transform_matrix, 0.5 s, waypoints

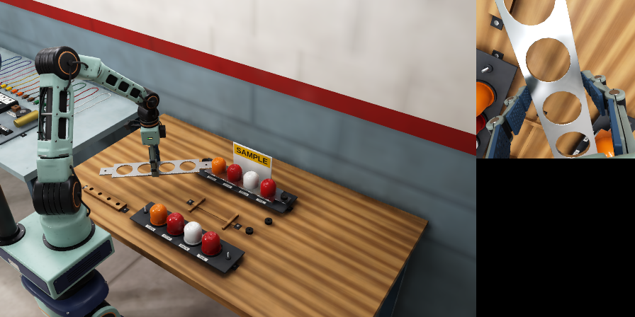R 469 83 136, 1 0 -100, 75 66 1, 79. Base. Camera -475 -1001 1190, 65 48 -59, 59 -81 -1
matrix: -0.658 0.753 0.010 0.469 0.753 0.658 0.004 0.083 -0.003 0.010 -1.000 0.136; gripper: 0.079
base: 0.000 0.000 0.000

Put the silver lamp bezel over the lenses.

matrix: -0.211 0.978 0.002 0.378 0.978 0.211 -0.004 -0.095 -0.005 0.001 -1.000 0.139; gripper: 0.070
